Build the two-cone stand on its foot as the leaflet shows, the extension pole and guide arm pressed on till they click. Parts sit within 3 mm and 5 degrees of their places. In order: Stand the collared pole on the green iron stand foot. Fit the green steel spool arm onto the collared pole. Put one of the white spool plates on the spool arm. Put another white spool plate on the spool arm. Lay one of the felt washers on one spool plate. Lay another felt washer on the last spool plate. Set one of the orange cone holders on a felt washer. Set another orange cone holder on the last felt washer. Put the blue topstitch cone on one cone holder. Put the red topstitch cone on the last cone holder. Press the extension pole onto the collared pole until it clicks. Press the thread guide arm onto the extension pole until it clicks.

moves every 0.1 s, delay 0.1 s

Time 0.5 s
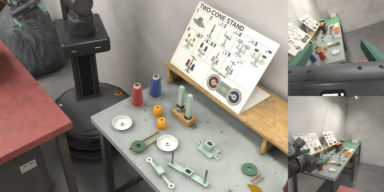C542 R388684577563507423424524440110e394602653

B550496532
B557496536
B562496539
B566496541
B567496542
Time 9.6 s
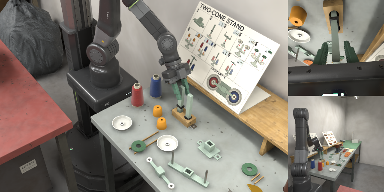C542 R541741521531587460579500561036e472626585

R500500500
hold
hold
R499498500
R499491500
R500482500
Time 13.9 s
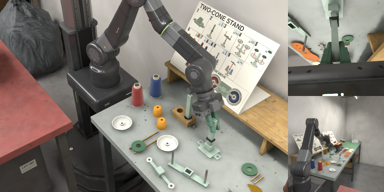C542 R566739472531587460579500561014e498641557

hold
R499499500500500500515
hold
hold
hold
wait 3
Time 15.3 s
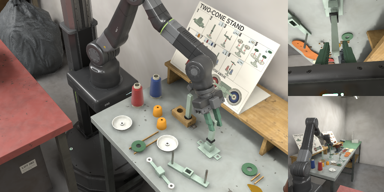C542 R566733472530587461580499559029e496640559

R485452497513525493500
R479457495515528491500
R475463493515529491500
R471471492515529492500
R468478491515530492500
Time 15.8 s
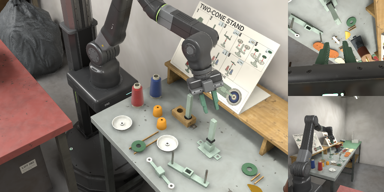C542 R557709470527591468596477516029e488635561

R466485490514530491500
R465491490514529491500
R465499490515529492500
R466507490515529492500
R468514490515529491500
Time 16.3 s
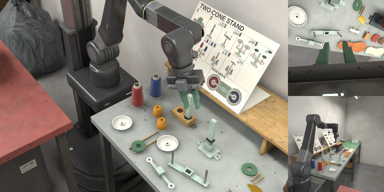C542 R539703465527594480583466456029e481634558

R471520491515529491500
R475526492514529492500
R480531494514529492500
R484536495515529491500
R488540495515529491500
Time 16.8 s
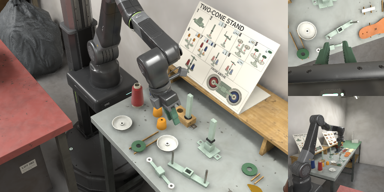C542 R526713460533594488545473415029e476636552

R492544496514528492500
R495547498513528492500
R498542499511523493500
R500532500507513496500
R501520501503506499500
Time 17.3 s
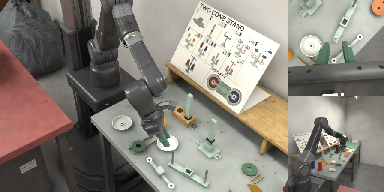C542 R521739457544589493489498401029e476641542

R500509501
R500501501499500500500
hold
hold
hold
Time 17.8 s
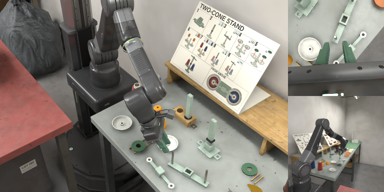C542 R521744457545589492483500401029e477642539

hold
R500498502
hold
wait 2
R503506501
R507514500
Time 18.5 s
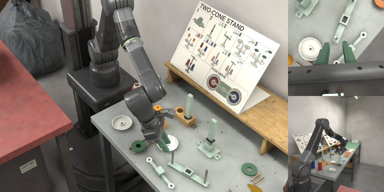C542 R521744458545589492484500401029e477642540

R511522499
R513526499
R512525500
R510519500
R507512499
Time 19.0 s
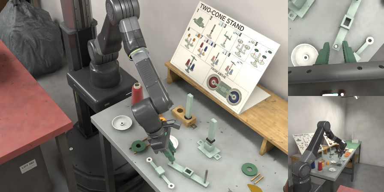C542 R527757457545589493484500401029e481647534

R504508500
R502504501
hold
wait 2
R500499500500500500471
hold
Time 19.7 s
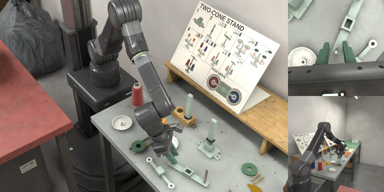C542 R529760457545589492484500401029e483650532

hold
hold
hold
hold
R500495501
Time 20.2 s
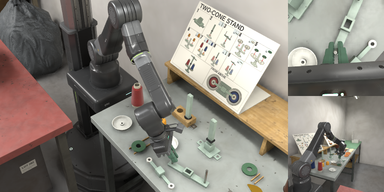C542 R529760456545589492484500401007e483650532

R500486501
R501473502500501500500
R502459504500503499500
R505452508500504499500
R508450511499505499500
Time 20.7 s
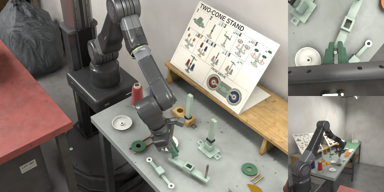C542 R529750457544589492481501402007e482645537

R513453516499506500500
R516455520500507500500
R520459524500507499500
R522463528499506499500
R525468532499506499500
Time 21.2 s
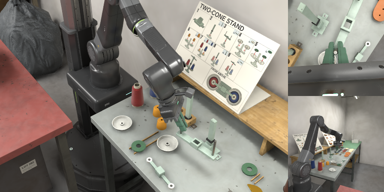C542 R537725466543589487470500405007e479636553

R527473534500506499500
R527480535500505500500
R526488534500504500500
R521495527500503499500
R514502517500502499500
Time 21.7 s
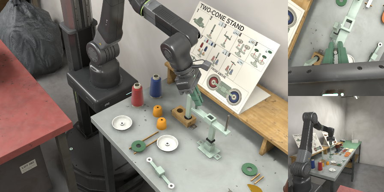C542 R551713483541589482460500408007e478630568

R506504509
R502502504
hold
hold
hold
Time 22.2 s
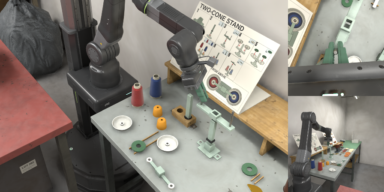C542 R555715488541589482459500409007e479630569

hold
hold
R498498501
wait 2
R499499500
hold
R499499501
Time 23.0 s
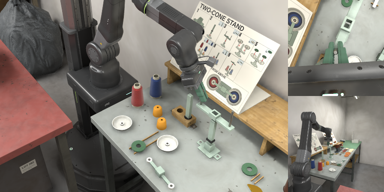C542 R555715488541589482459500409007e479630569

R499503501499500500500
R500508500498500500500
R500510500
R499510500
R499514501
R499521501
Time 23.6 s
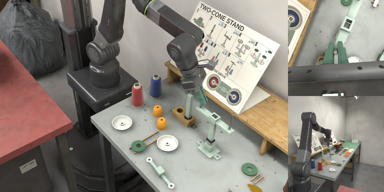C542 R555719488541589480459499409007e480631569

R499529501
R499534500
R499536501
R499534501
R499525501
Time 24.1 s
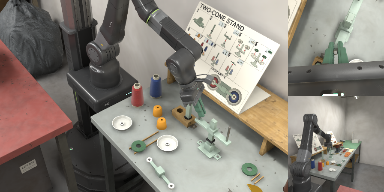C542 R555735488541589481459499409007e485634564

R499515501
R499506501
R499501500
hold
hold
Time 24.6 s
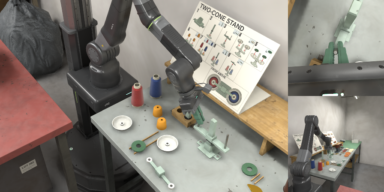C542 R555744488541589480459499409007e488636561

R499500501500500500540
R499500501500500500540
R499500501500500500540
R499500500500500500540
R499500500500500500540
R500499501500500500540
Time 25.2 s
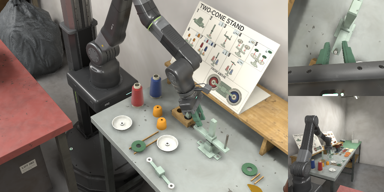C542 R555744488541589481459499409037e488636561

R500498501500500500540
R499498501500500500540
R499499501500500500540
R499500501500500500534
hold
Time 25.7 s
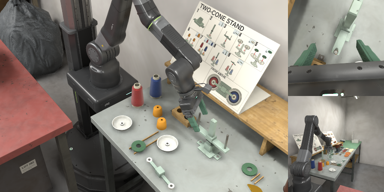C542 R555744488541589481459499409101e488636561

hold
R499497500
R499487500
R498476501
R492464503
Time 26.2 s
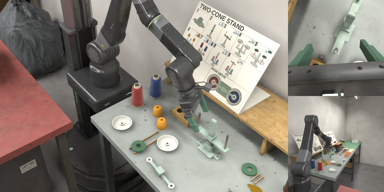C542 R555740488541589481459499409107e488635562

R484460506500502500500
R467470511501504501500
R453486515502506502500
R446497517502508503500
R445502518502509503500
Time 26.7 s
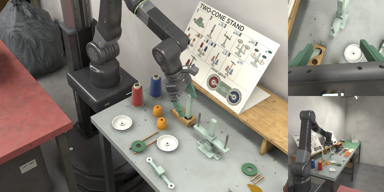C542 R539726493538590479453500412107e475628572

R445505518503510503500
R445508517503511503500
R445511517503511504500
R446513517503510504500
R447516516503510504500
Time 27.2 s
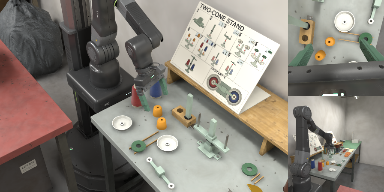C542 R510730503529593478437501423107e460624584

R448520516502511504500
R449524516502510503500
R452528515503510503500
R458535512503509503500
R465540509502508503500
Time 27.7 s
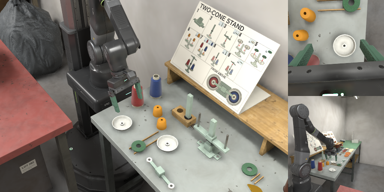C542 R483743511521595477423501436107e455624590

R478537505501505503500
R490528502
R497515500500501501500
R499505500
hold
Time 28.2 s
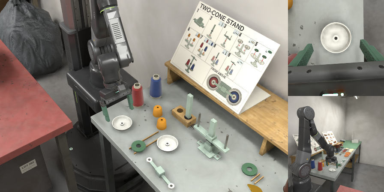C542 R475757513516596478419500441107e459625579

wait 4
R501500500
hold
hold
hold
R501508499
R503516497
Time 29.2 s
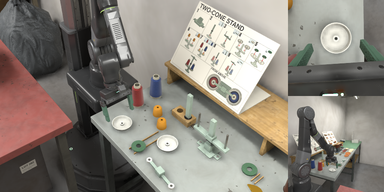C542 R475758513516596478419500441107e459625578

R504520495
R504520495
R503516497
R502511498
R501505499
